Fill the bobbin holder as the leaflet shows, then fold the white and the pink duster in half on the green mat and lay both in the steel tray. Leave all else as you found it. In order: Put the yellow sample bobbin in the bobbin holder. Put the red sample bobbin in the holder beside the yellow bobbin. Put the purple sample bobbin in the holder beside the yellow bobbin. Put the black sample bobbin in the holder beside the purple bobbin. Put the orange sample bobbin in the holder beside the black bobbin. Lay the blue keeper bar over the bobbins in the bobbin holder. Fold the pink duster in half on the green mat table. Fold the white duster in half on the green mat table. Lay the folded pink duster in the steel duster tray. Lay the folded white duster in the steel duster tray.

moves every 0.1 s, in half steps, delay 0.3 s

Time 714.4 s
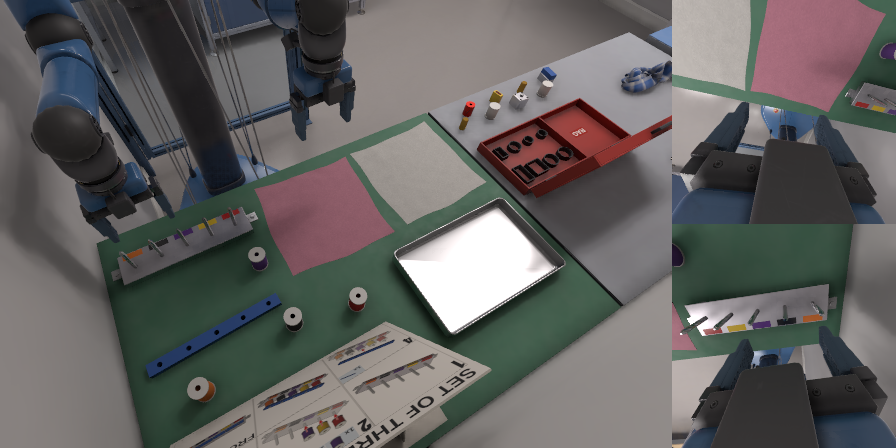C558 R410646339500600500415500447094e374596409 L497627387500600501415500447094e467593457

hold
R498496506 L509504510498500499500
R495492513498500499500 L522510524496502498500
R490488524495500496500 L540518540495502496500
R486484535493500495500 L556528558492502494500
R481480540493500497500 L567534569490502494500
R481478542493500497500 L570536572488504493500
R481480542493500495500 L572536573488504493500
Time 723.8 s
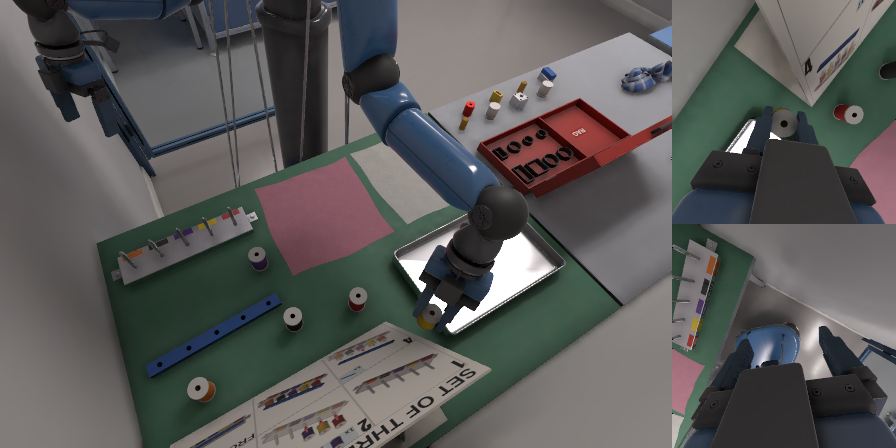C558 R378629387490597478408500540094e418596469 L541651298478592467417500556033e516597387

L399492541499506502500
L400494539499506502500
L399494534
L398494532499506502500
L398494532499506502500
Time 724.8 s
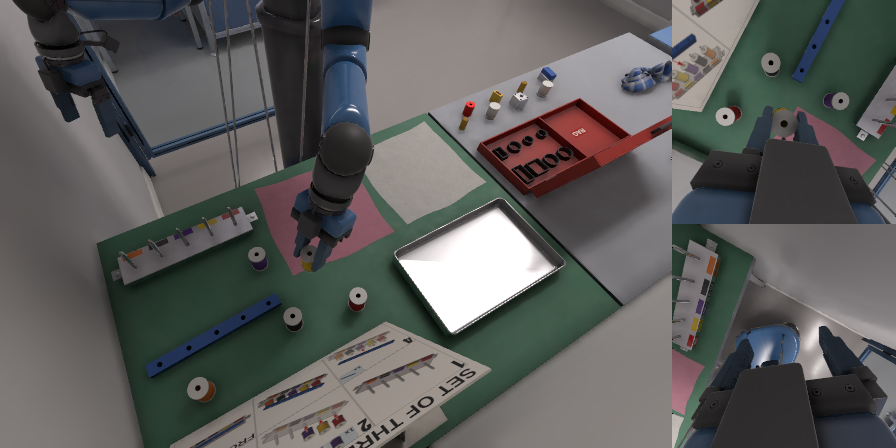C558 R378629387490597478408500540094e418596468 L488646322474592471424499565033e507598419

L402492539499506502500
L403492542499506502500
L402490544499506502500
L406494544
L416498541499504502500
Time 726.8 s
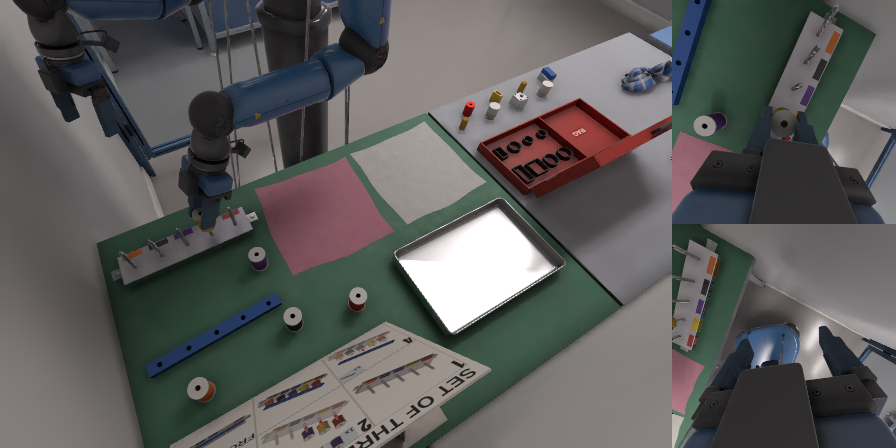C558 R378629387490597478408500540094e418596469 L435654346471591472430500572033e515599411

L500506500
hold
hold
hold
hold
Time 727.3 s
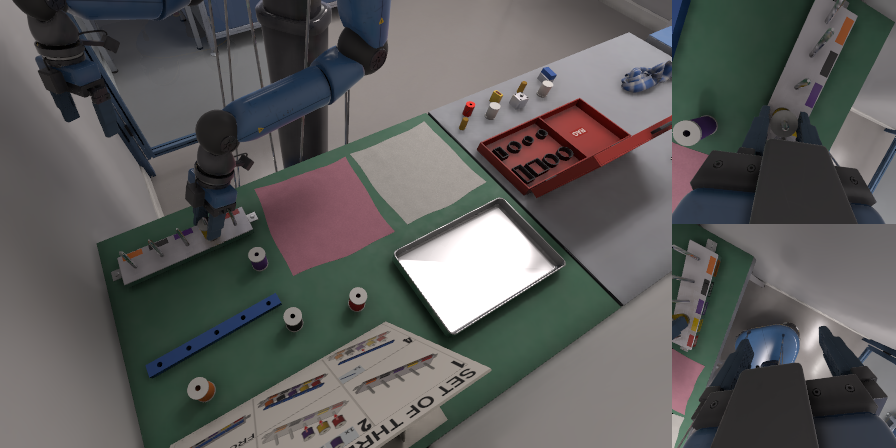C558 R378629387490597478408500540094e418596468 L435662346471591472430500572039e515599411

L502482501
L502464501
L500452500
L503446499
L519448495501498498500
L539456488504496495504
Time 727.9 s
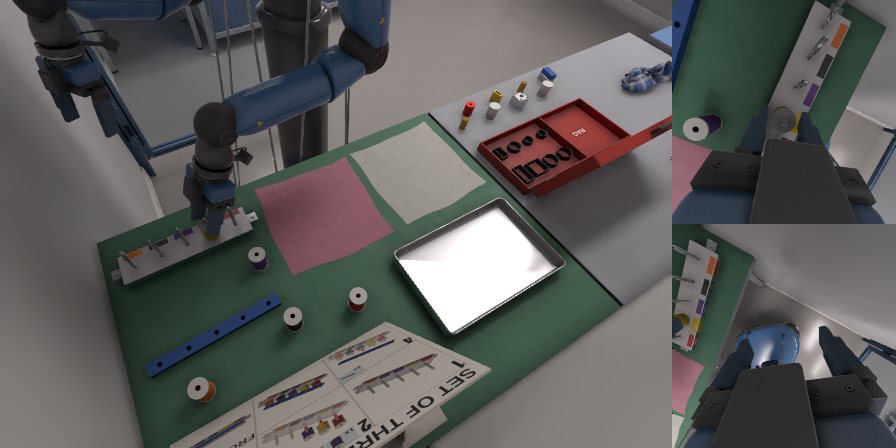C558 R378629387490597478408500540094e418596468 L435657346471591472430500572044e515599411

L566474477508494492500
L585492468510492491507
L593508463511492489500
L594516461511492489506
L593518458510490491500
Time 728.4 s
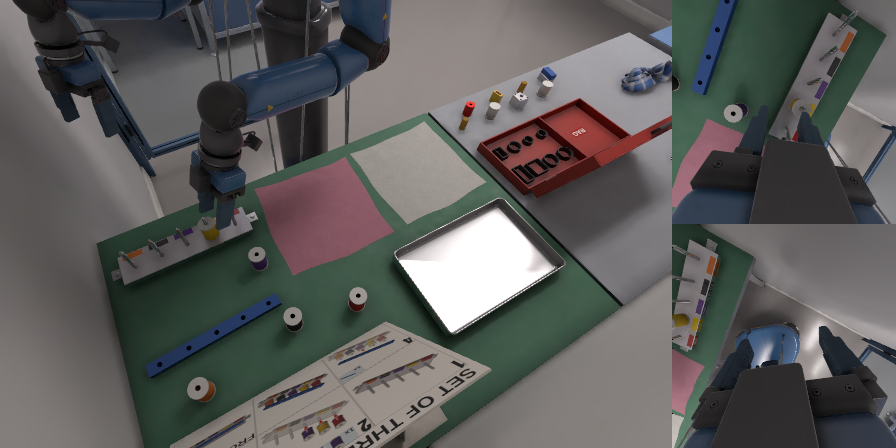C558 R378629387490597478408500540094e418596468 L444646343474593474428500570044e516599414

L594518456510490491500
L593518454511492489500
L591518453509492489505
L593516454509490489500
L593512454511490489500
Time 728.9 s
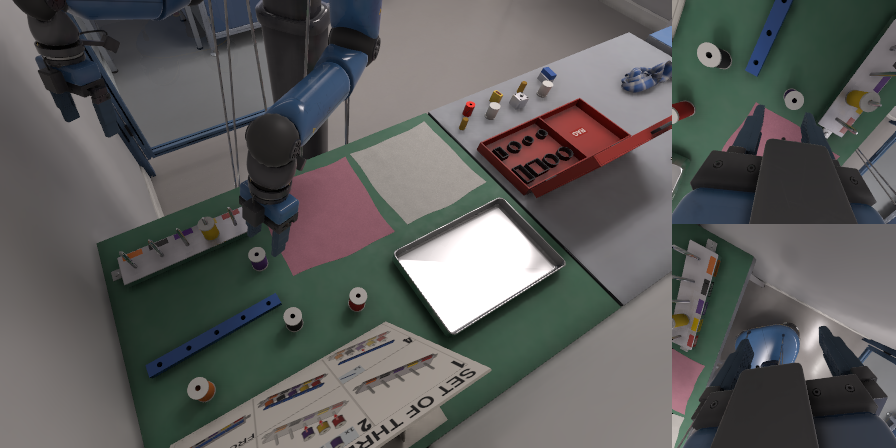C558 R378629387490597478408500540094e418596469 L472650330485597484422498563053e511599415

L593508452510492491500
L593506454510492491500
L589506457511490489500
L581506460510492491503
L562510471507494494500
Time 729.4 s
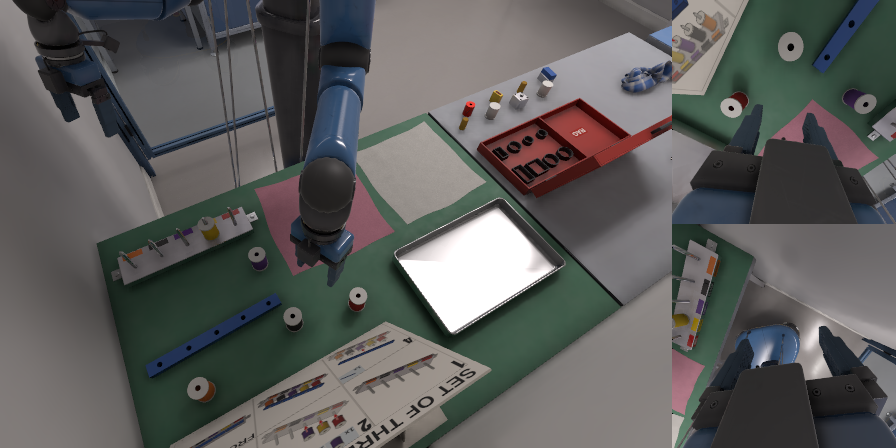C558 R378629387490597478408500540094e418596469 L498653317494600493417499556058e506599403

L537512483504496495500
L518508492
L505502498501500498503
hold
hold
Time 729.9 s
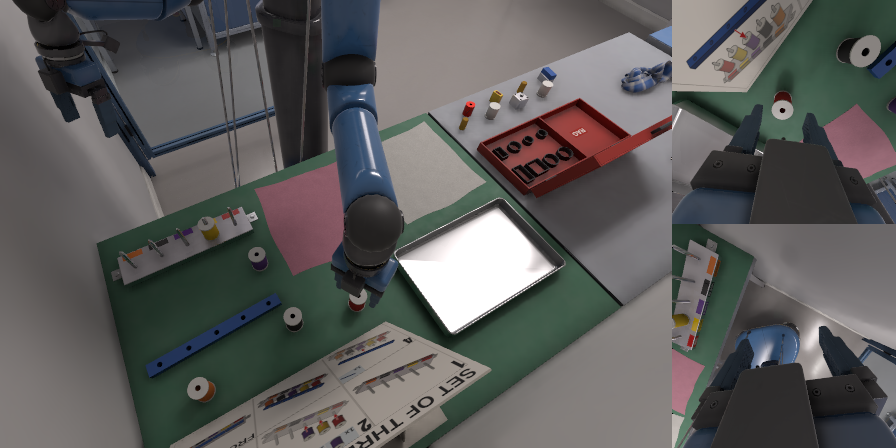C558 R378629387490597478408500540094e418596469 L514656309499600500414500551061e508598390

hold
hold
hold
L500512500500500500497
L500526500500500500494
L499536502
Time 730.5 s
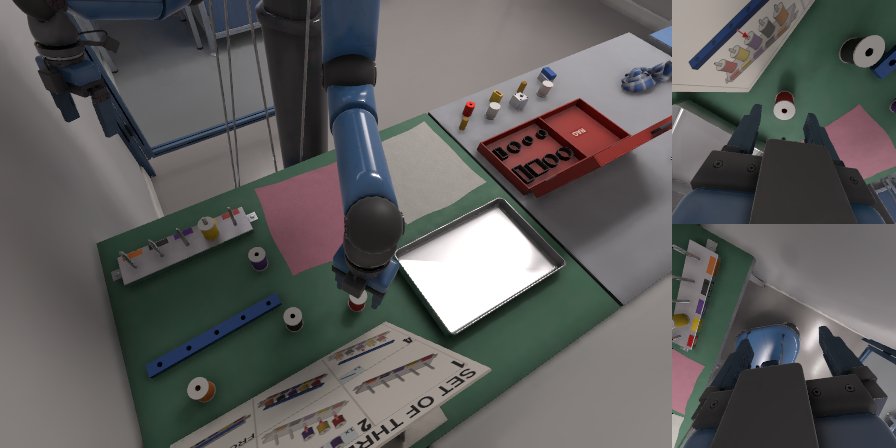C558 R378629387490597478408500540094e418596469 L514656309500600500414500552061e508598389

L499540502500500500491
L499534502
L500524500500500500482
L500514500
hold
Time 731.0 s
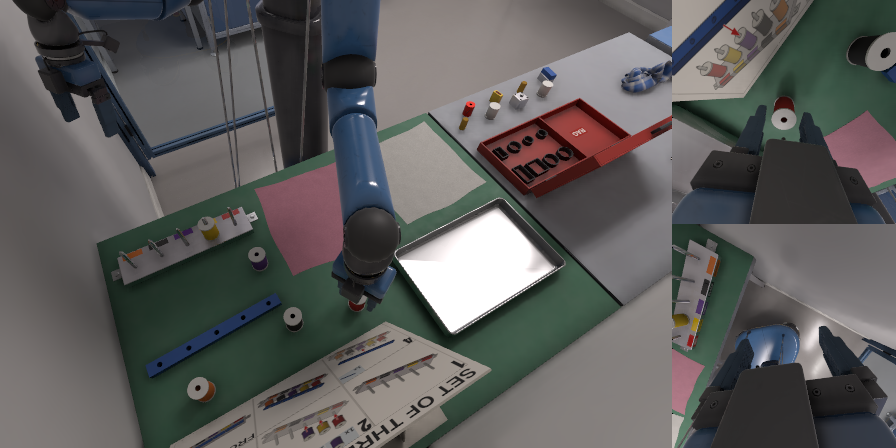C558 R378629387490597478408500540094e418596468 L514662309500600500414500552049e508598389

hold
L502506501500500500494
hold
hold
L500488500
L497474503
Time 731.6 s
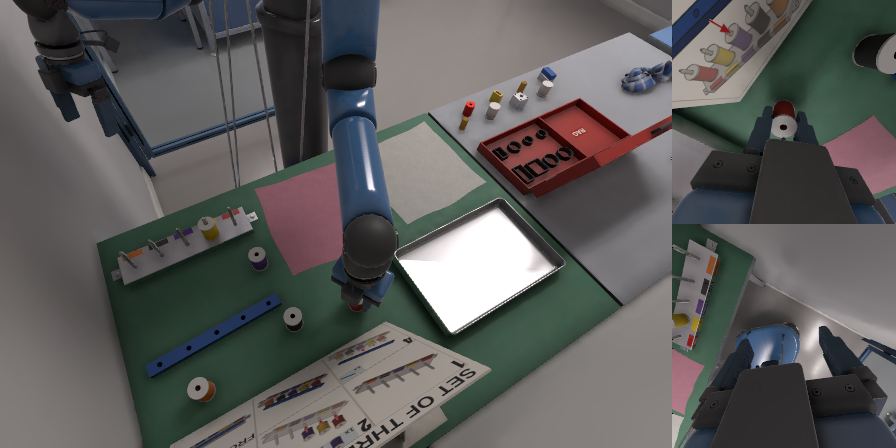C558 R378629387490597478408500540094e418596469 L514666309500600500414500552033e508598388

L479468513
L458470528
L435474542
L418478553
L412478557
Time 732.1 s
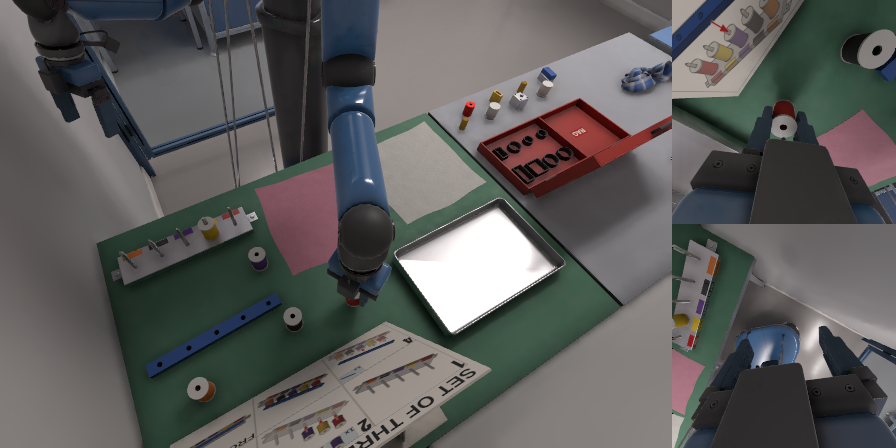C558 R378629387490597478408500540094e418596468 L511661311500600500414500552033e507598391

L411476558
L412474557
L413472555
L413470555
L412470557
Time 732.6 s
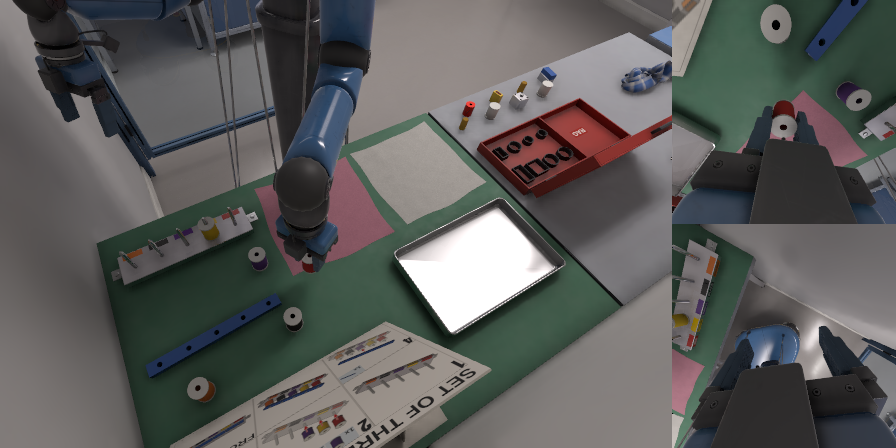C558 R378629387490597478408500540094e418596469 L489654327501600500414501552033e506599404

L410470556
L410472556
L414478556
L421484550
L440496536
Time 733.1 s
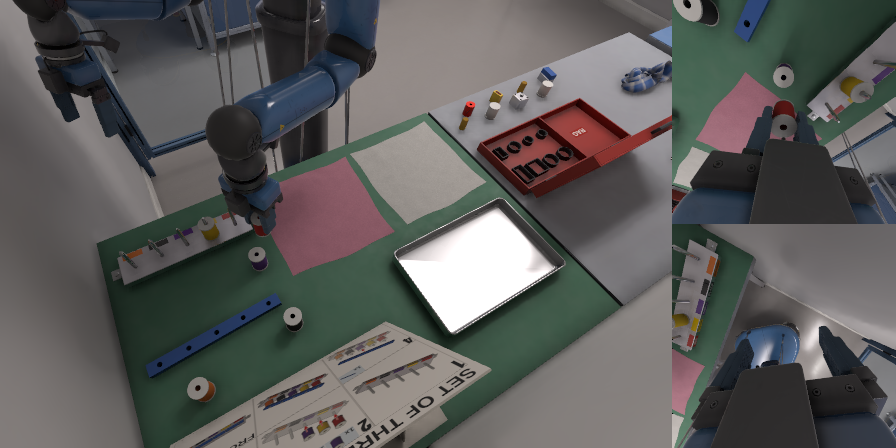C558 R378629387490597478408500540094e418596468 L464646342501600499414501552033e509599408

L460508523
L480508511
hold
hold
hold
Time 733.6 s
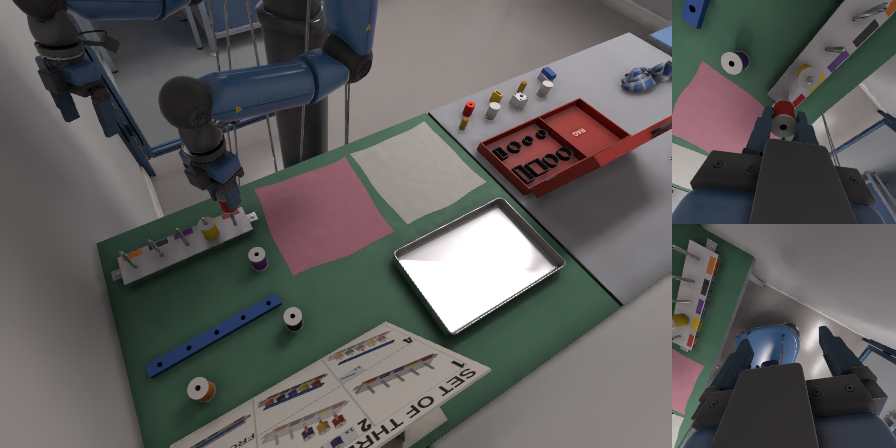C558 R378629387490597478408500540094e418596468 L448645353501600500414501552033e507599405

L498508499
L497520501
L497532501
L500542500
L502550501
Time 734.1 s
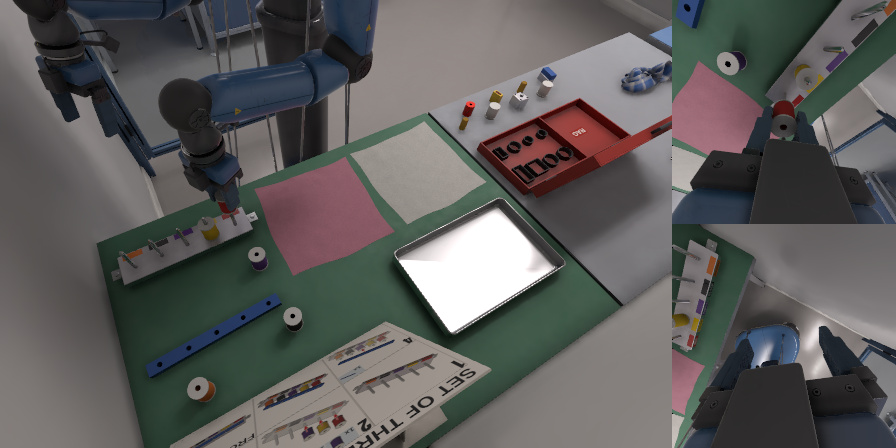C558 R378629387490597478408500540094e418596469 L448646353500600500414500551033e507599405

L502550501
L500540500
L498530499499500502511
L500516500
L500506500
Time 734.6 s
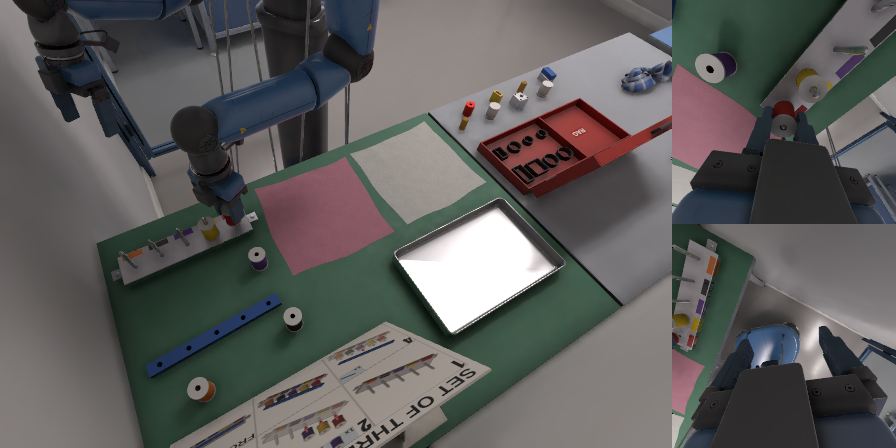C558 R378629387490597478408500540094e418596468 L448658353500600500414500552033e508599406

hold
hold
hold
hold
hold
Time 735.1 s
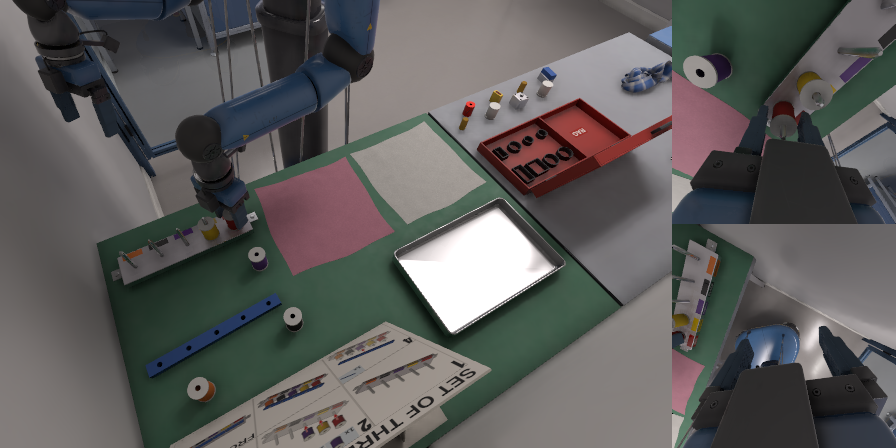C558 R378629387490597478408500540094e418596468 L448662353500600500414500552044e508599406

L502482501
L502462501
L500450500
L502446496501500498503
L508448482502500501500
L517458464502498501511
L532484444
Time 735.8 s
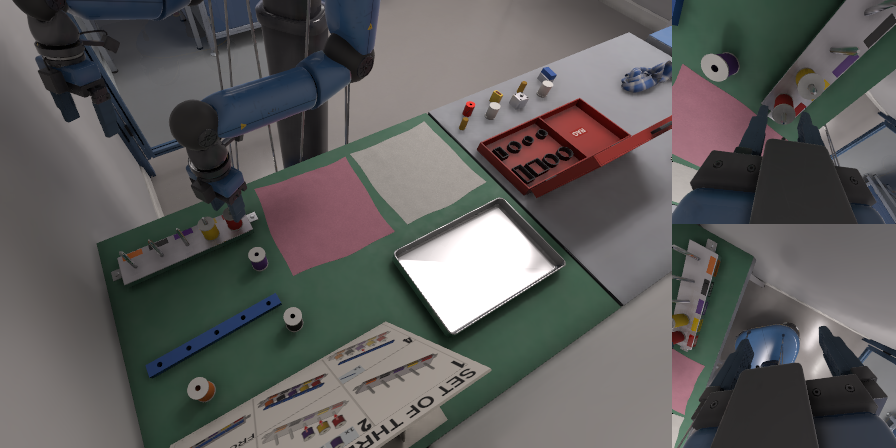C558 R378629387490597478408500540094e418596468 L448653353500600500414500552044e508599406

L545510432500500500505
L553526433
L555534440
L542534457499500497500
L523530475
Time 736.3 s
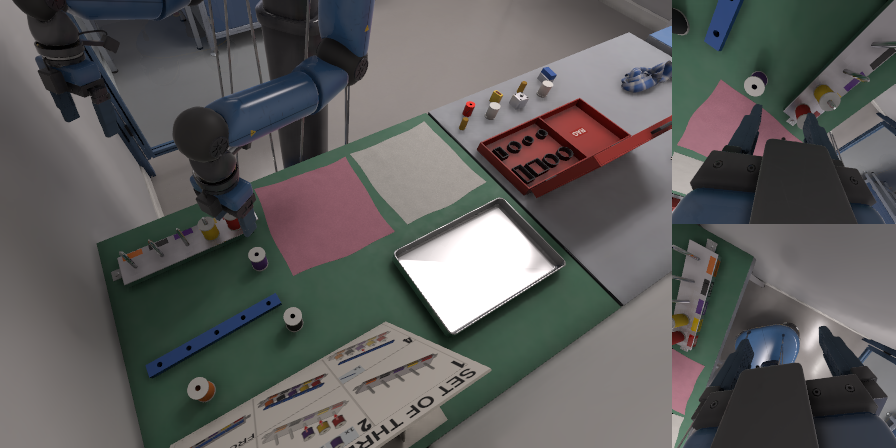C558 R378629387490597478408500540094e418596469 L456649339499600501414499551060e505599403

L509518489
L503506499498500499500
hold
hold
hold
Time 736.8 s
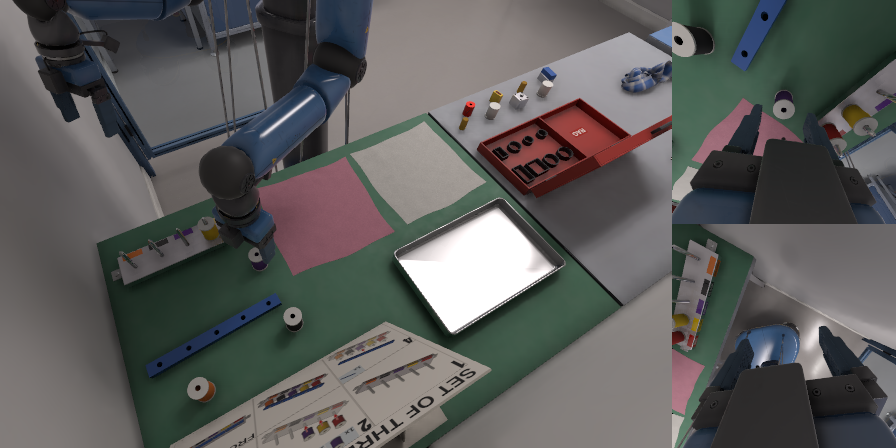C558 R378629387490597478408500540094e418596469 L464656331500600501414499551060e504599400

hold
L498512499
L498526499500500500496
L500536500
L500538500500500500486
L500534500
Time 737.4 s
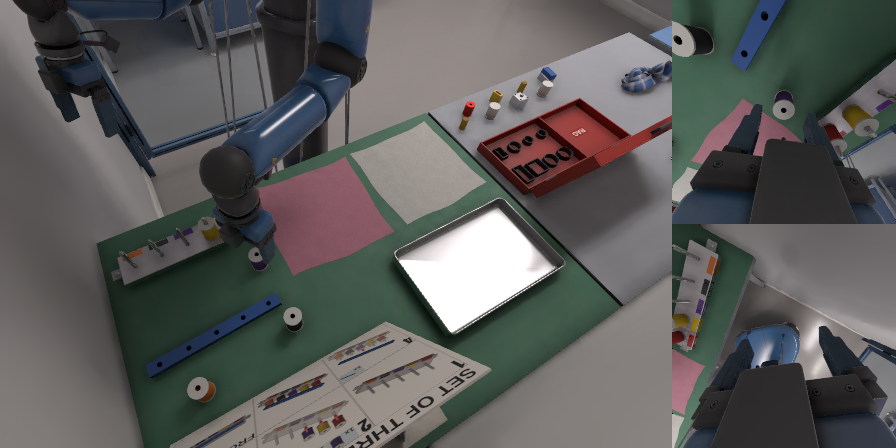C558 R378629387490597478408500540094e418596468 L464656331500600500414500551060e504599400

L500524500499500502481
L500514500
hold
L502506501
L502506501500500500494
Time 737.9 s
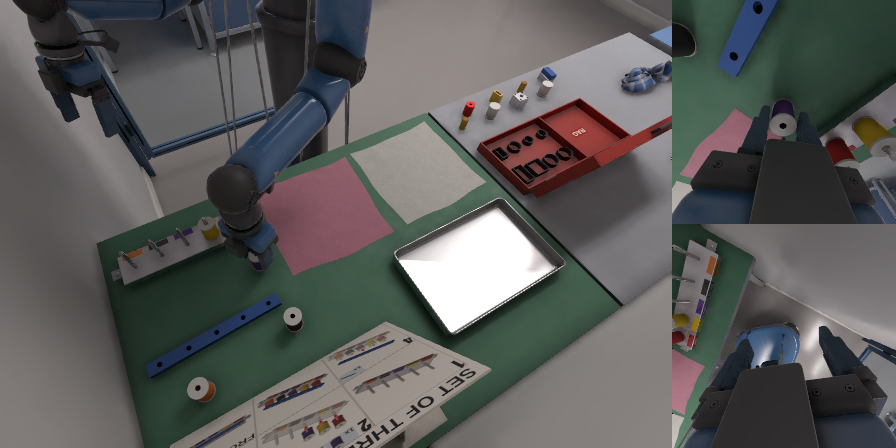C558 R378629387490597478408500540094e418596468 L463666331500600500414500551034e504599400

hold
hold
L502488501
L497472501
L475458503
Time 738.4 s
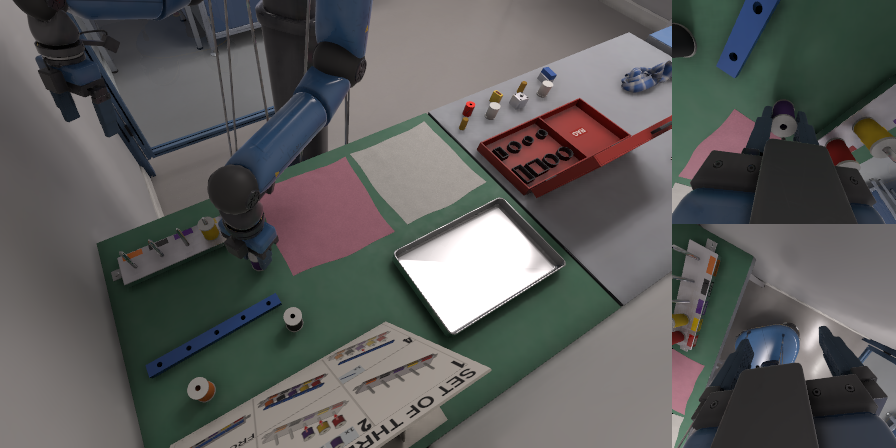C558 R378629387490597478408500540094e418596469 L463666331500600500414500551033e504599400

L452454506
L430450508
L416448511
L410448515
L411450517
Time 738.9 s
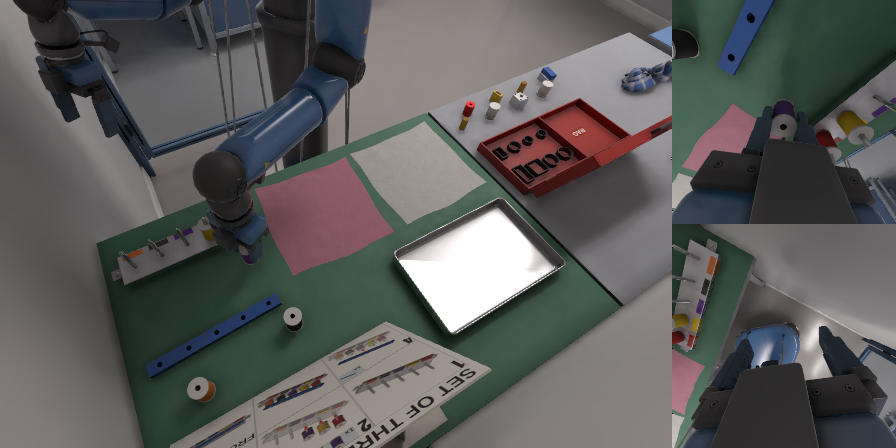C558 R378629387490597478408500540094e418596468 L460659331499600500414500551033e503599399

L413460522
L418474525
L439494522
L462508514
L482508506
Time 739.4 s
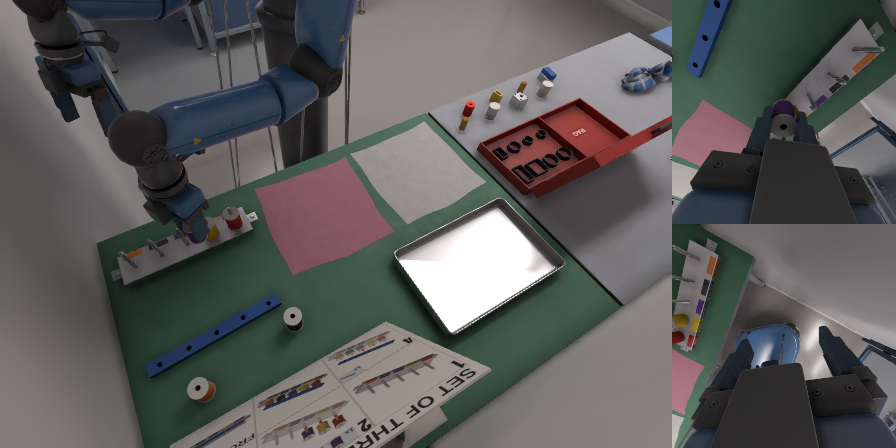C558 R378629387490597478408500540094e418596469 L434645336500600500414500551033e492597391

hold
hold
L502508501
L500520500
L500532500
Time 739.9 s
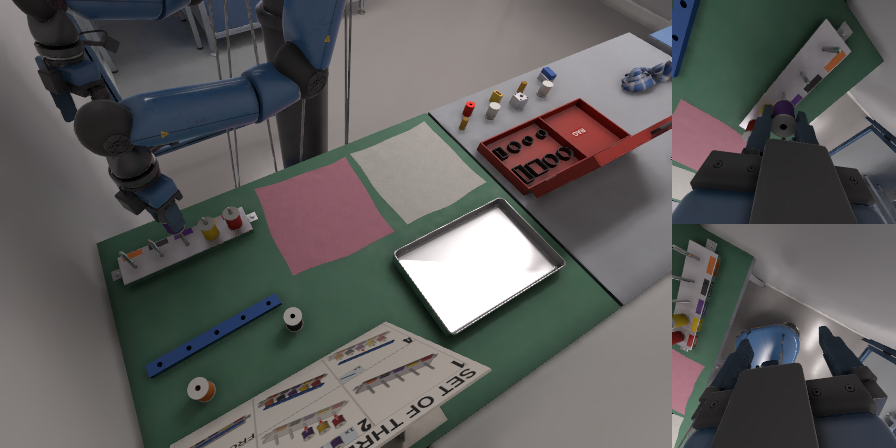C558 R378629387490597478408500540094e418596469 L424645340500600500414500551033e487596389

L500542500
L500550500
L500550500
L500540500
L500528500500500500511
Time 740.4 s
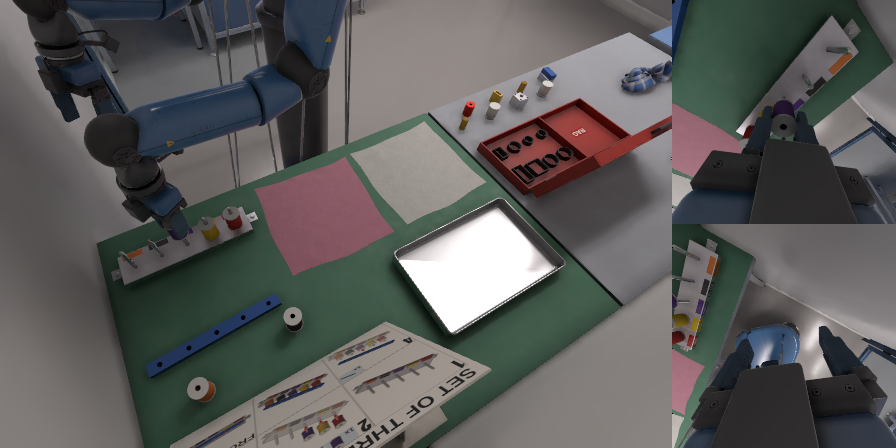C558 R378629387490597478408500540094e418596469 L424650340500600500414500551033e487596389

L499516502
L499506502
hold
hold
hold
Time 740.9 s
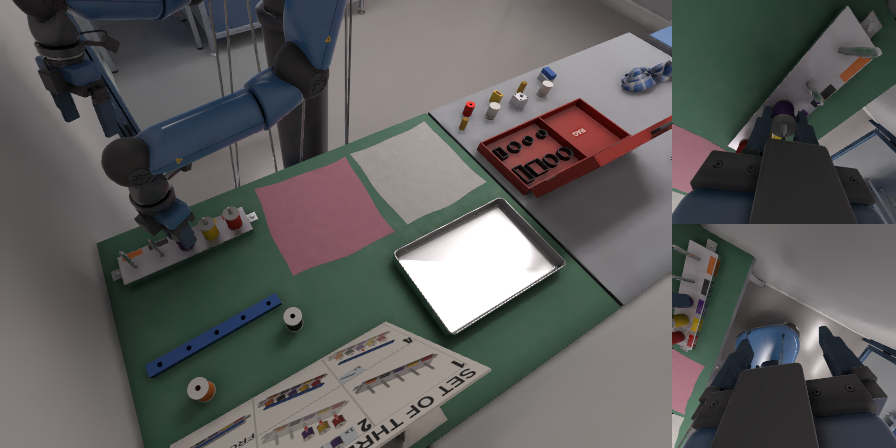C558 R378629387490597478408500540094e418596468 L424662340500600500414500551033e487596389

hold
L500482500
L500464500
L502452501
L505448498
L515448491
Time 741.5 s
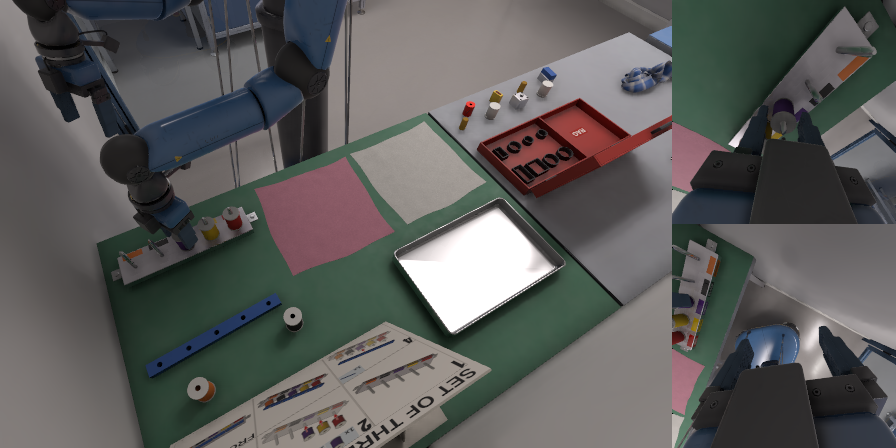C558 R378629387490597478408500540094e418596468 L424660340500600500414500551044e487596389

L527456481500500500504
L549476466
L567498452503500499507
L579512446
L581516445500500500503
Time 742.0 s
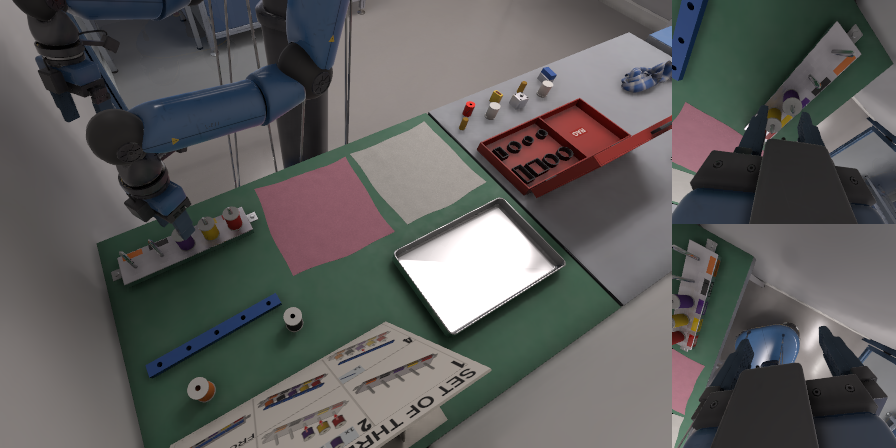C558 R378629387490597478408500540094e418596468 L429646337499600500414499551044e489596389

L581518445
L582518447498500499503
L582516447
L583514446499500497503
L584510444
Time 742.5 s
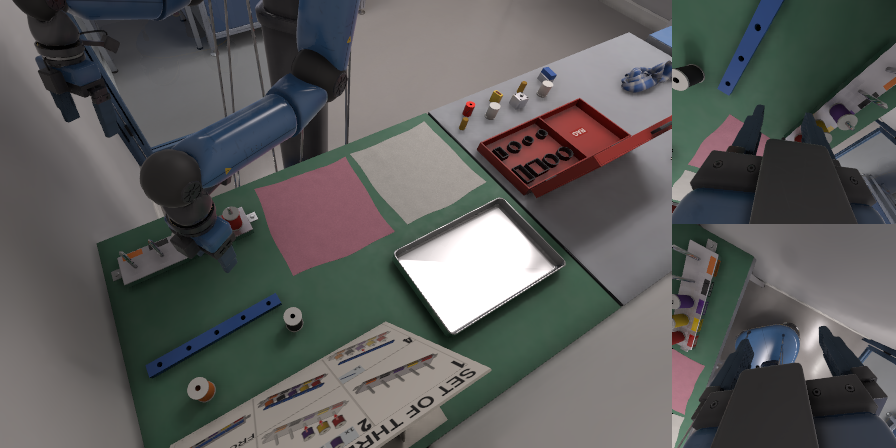C558 R378629387490597478408500540094e418596468 L448649323499600501414498551054e495597388

L584506444
L580504447498500499500
L571506454
L550510467
L533514479
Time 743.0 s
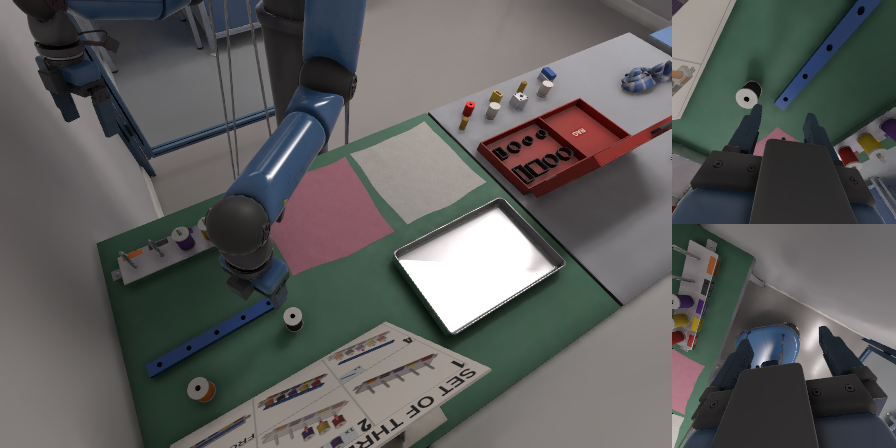C558 R378629387490597478408500540094e418596469 L473653306499600501414499551060e499596382

L515510491
hold
hold
hold
hold
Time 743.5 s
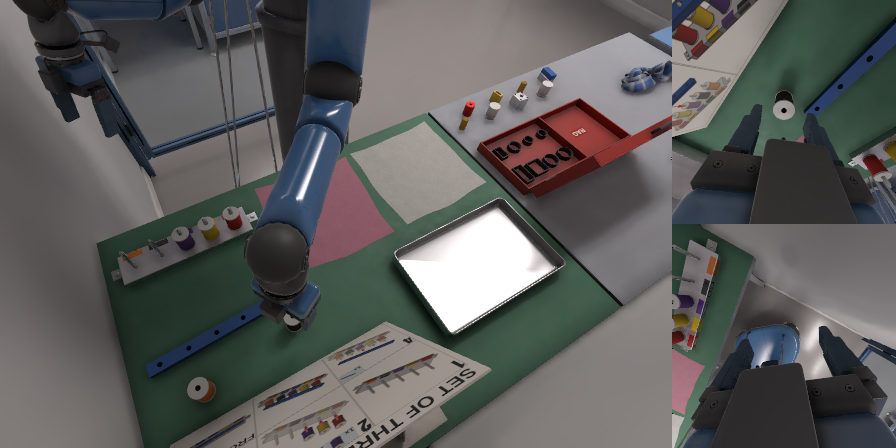C558 R378629387490597478408500540094e418596469 L484656299499600501414499551060e501595377

hold
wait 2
L499512502
L499526502498500499496
L499536502
L502540501500502500486
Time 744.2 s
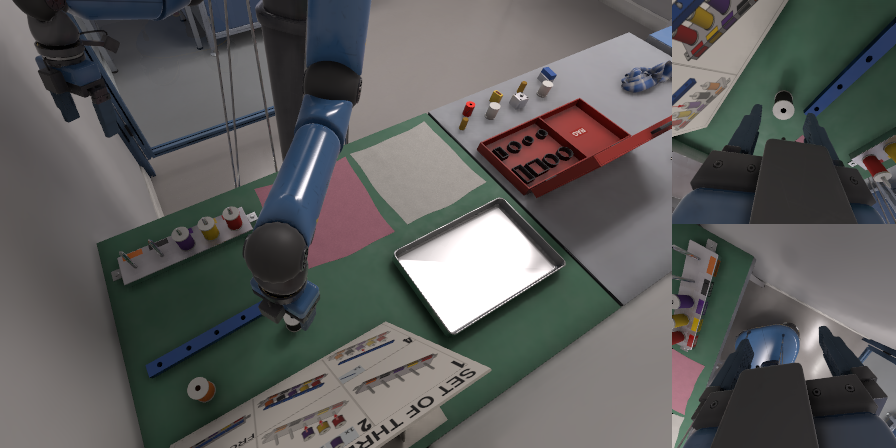C558 R378629387490597478408500540094e418596468 L484656299500600500414500551060e501595377

L502534501
L500524500500500500482
L500514500
hold
L500504500
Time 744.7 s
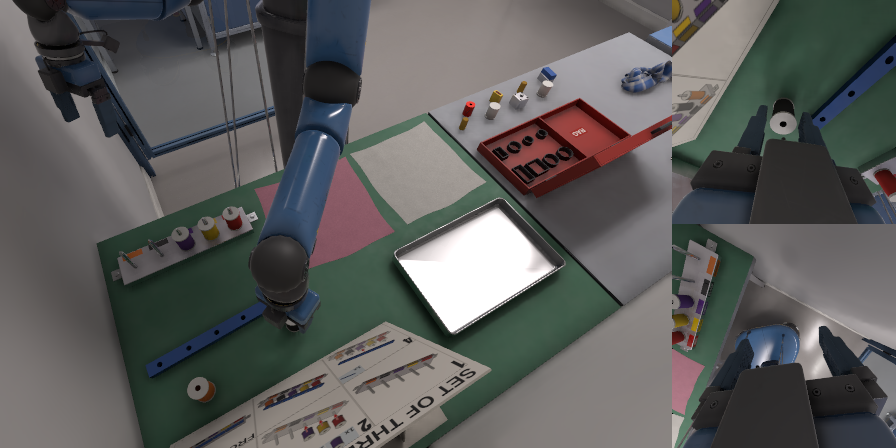C558 R378629387490597478408500540094e418596468 L484665300500600500414500552040e501595377

L500504500500500500495
hold
hold
L499488502
L495470502
L476462510
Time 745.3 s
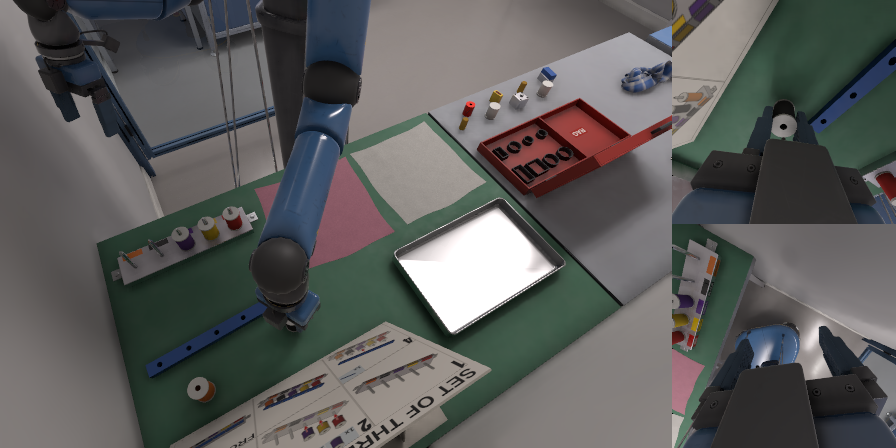C558 R378629387490597478408500540094e418596469 L484666299500600500414500552032e500595377

L454462522
L432466533
L414470540
L406474544
L406476544
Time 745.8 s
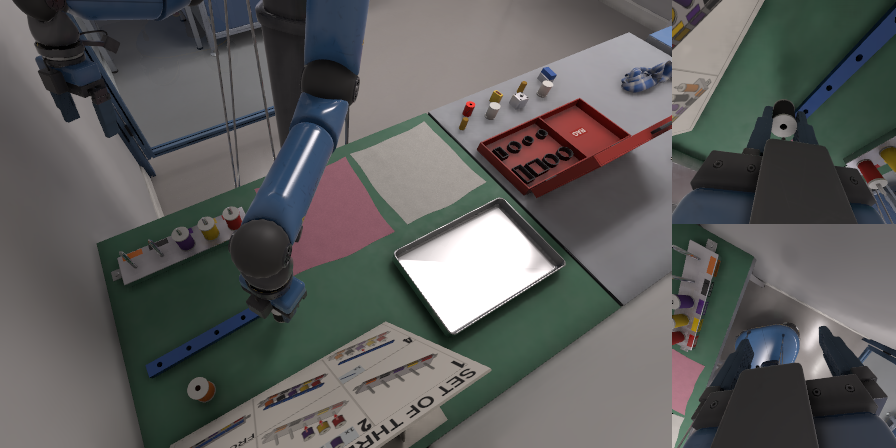C558 R378629387490597478408500540094e418596468 L476658303500600500414501552032e499596379

L406476544
L404474543
L404474543
L406476544
L406478544
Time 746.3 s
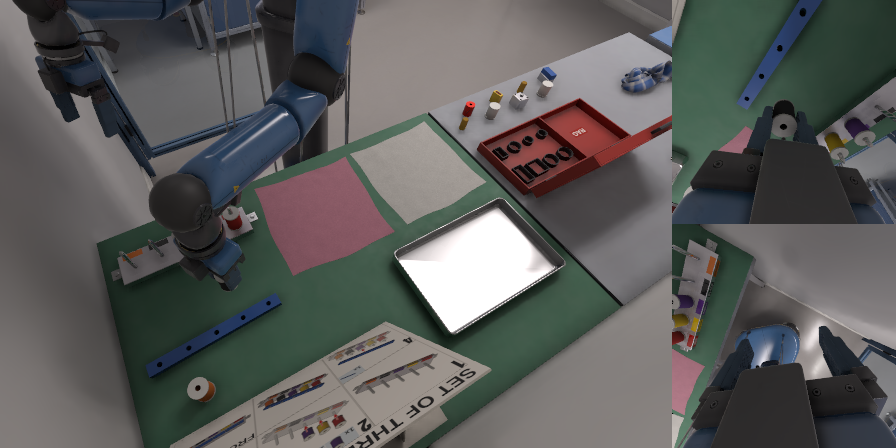C558 R378629387490597478408500540094e418596469 L451651315501600499414501552032e494596383

L406478544
L411482543
L417488539
L438498529
L462508519
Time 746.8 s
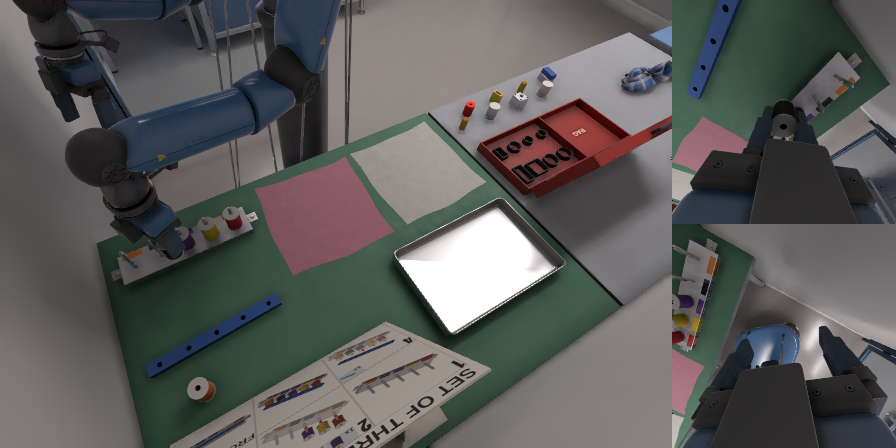C558 R378629387490597478408500540094e418596468 L424645328501600499414501552032e484594382

L484508508
hold
L500498500
hold
L500500500
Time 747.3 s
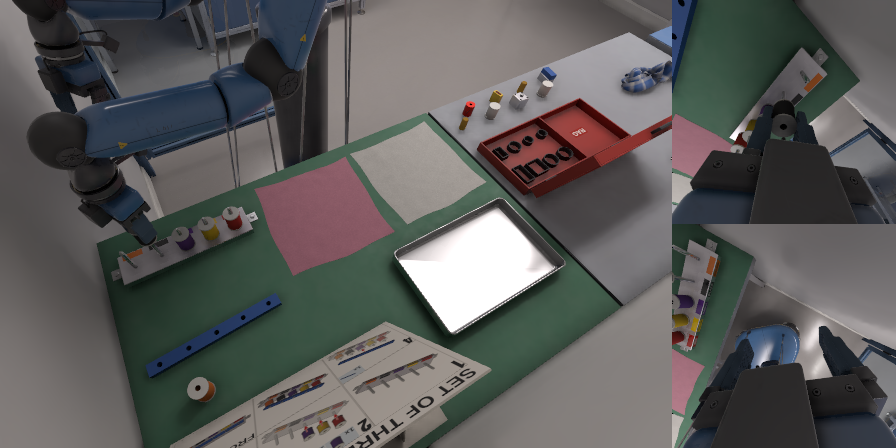C558 R378629387490597478408500540094e418596469 L412645334501600499414501551032e476591382

L503508499
L503518499
L503530499
L502542501
L500548500
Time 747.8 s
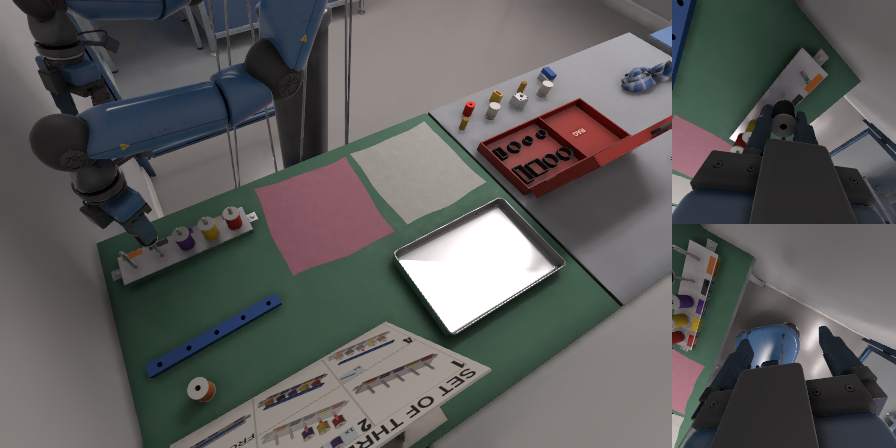C558 R378629387490597478408500540094e418596469 L412646334500600500414501552032e476591382

L500550500
L500542500
L500530500500500500512
L500516500
L500506500
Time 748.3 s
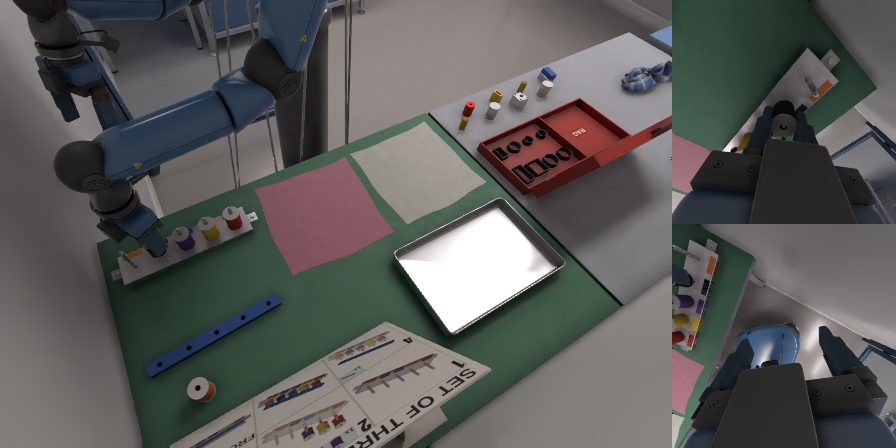C558 R378629387490597478408500540094e418596468 L413659333501600500414501552032e476591382

hold
hold
hold
hold
hold
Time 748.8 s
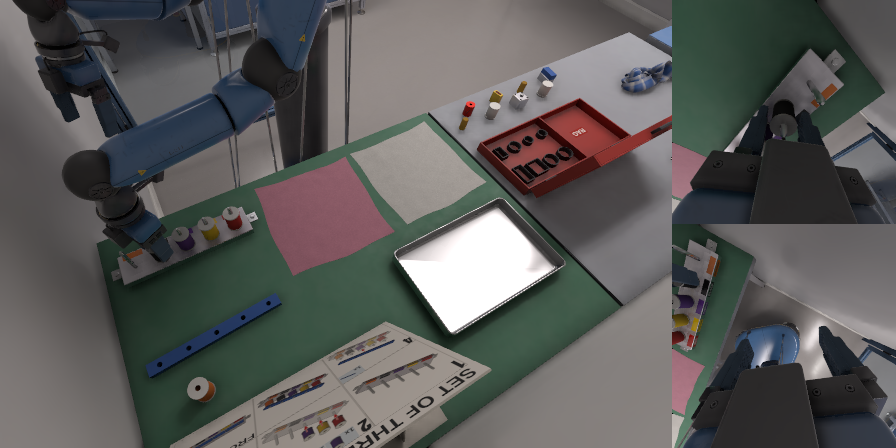C558 R378629387490597478408500540094e418596468 L413662333501600500414501552044e476591381

L500482500
L500464500
L500452500
L503448499
L506448485499500502500
L512456466496500505504
L523476440491500507500
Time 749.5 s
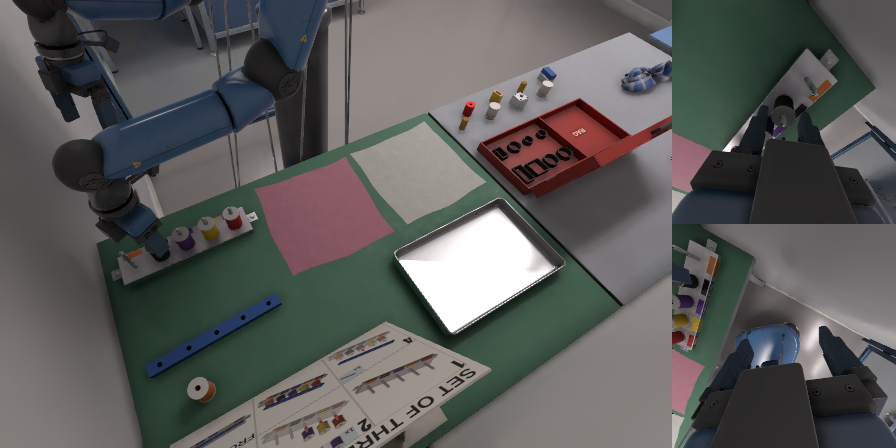C558 R378629387490597478408500540094e418596468 L413657333500600500414501552044e476591382

L535496421486500507507
L542510414486500507500
L545516412485500509503
L547518411485500509500
L549518412484500507503
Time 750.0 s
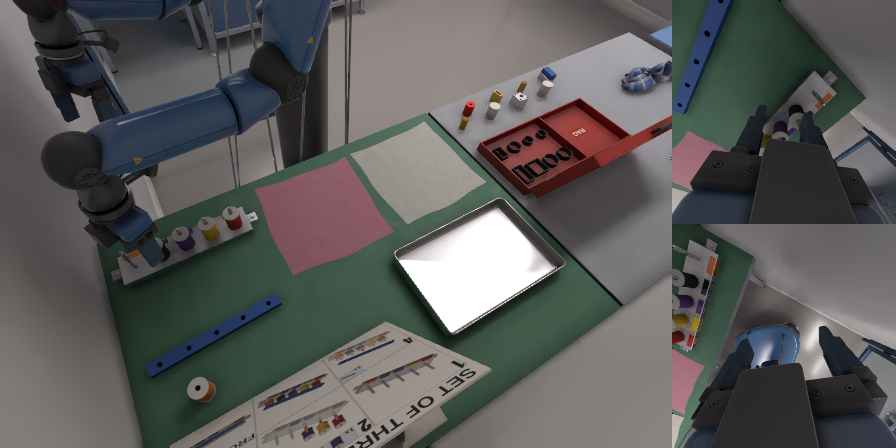C558 R378629387490597478408500540094e418596469 L416646323496600495414499552049e479592379

L549516412484498507500
L549512412486498507503
L549508412486500507500
L548506414484500508500
L546506415484500508500
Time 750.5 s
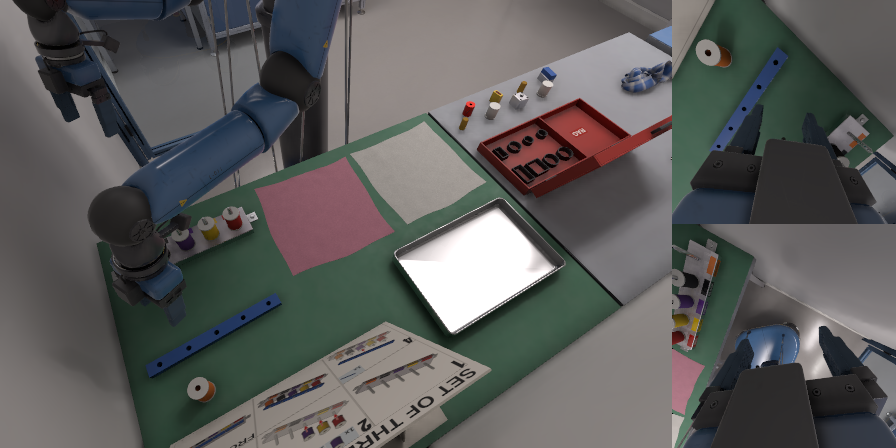C558 R378629387490597478408500540094e418596469 L430651296488597480414500551057e484591373

L543506422486500507500
L532508444491500505500
L520512467495500502500
L508508486
hold
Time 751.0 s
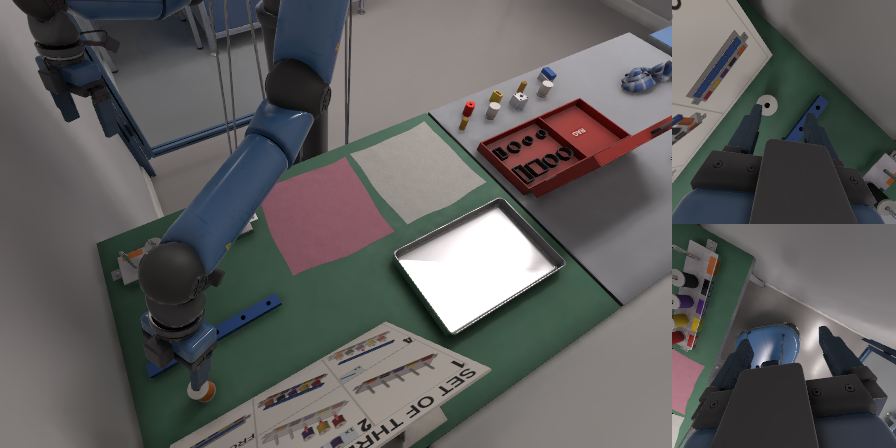C558 R378629387490597478408500540094e418596469 L443654272480593468414500552060e488588363

hold
hold
L500500500
L500506500
L500518500
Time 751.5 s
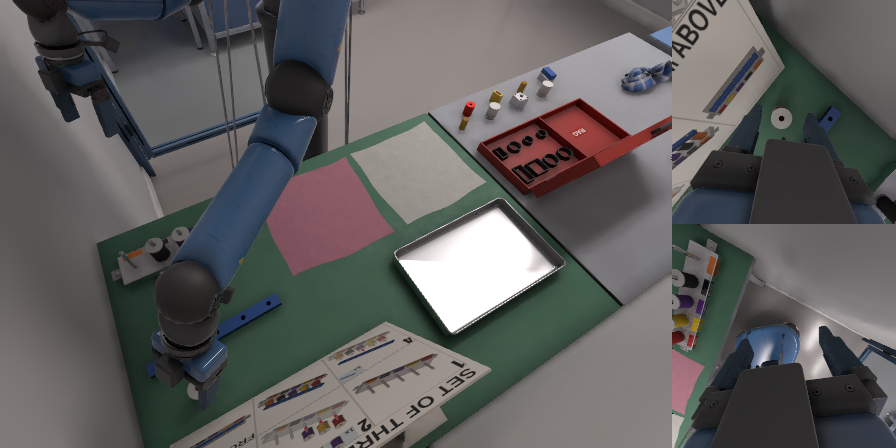C558 R378629387490597478408500540094e418596469 L446655268479592466414500552060e488586360

L500530500497500501496
L500538500
L500538500500498500486
L500530500
L502520501500500500482
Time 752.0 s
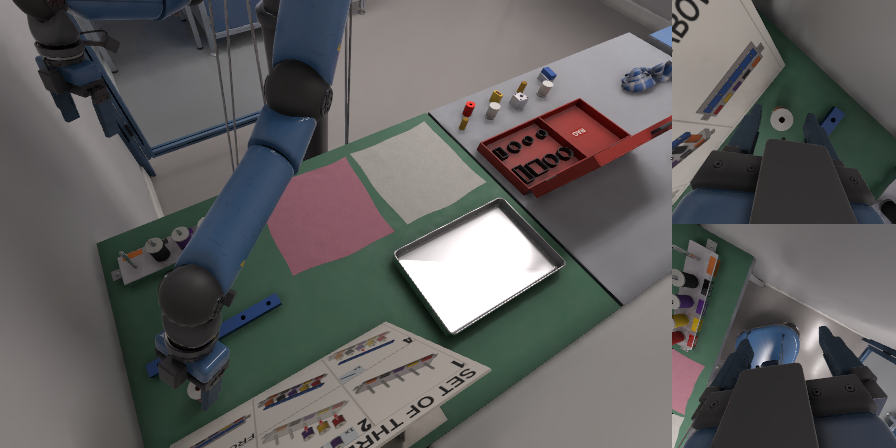C558 R378629387490597478408500540094e418596468 L446659268479591465414500552060e488586360

L500508500
L500502500
hold
L500502500500500500495
hold
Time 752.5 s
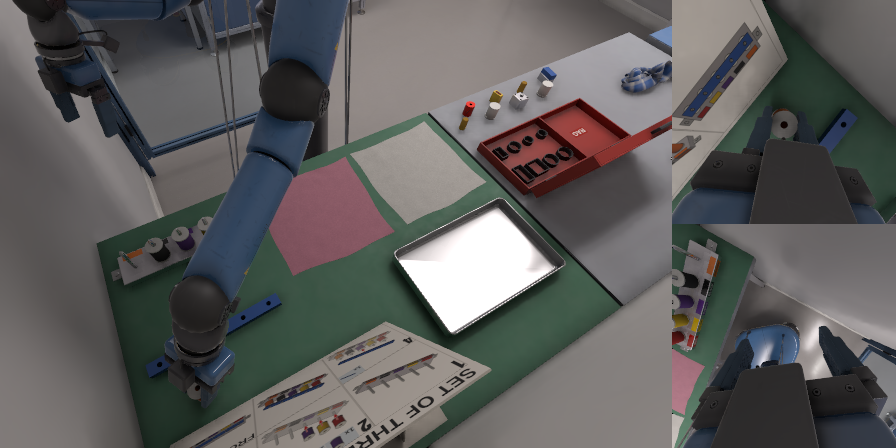C558 R378629387490597478408500540094e418596468 L446666268479591465414500551033e487584357

hold
L499486502
L498470504
L487466516500502500500
L473472534500506500500
L456474553500508500500
